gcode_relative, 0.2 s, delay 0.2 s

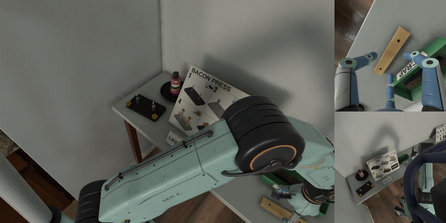R 288 -476 55, 0 0 -100, 99 -17 0, 67, tips 0 -42 146, 36 21 147, -36 21 146. Base. Camera -71 -189 811, 59 29 -76, 43 -90 -1

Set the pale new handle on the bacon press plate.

G91 G1 X-0.2 Y0.2 Z-0.7 A0.0 B0.0 C0.0 S67.0
